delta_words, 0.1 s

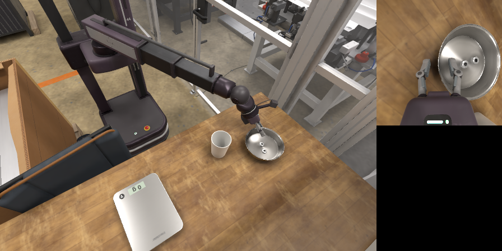R 300 682 460, 57 75 -32, -12 -31 -94, 36. Camera 1559, -1 81 58, 100 1 0

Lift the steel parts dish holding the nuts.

R right 0 tipaway 0 close 36
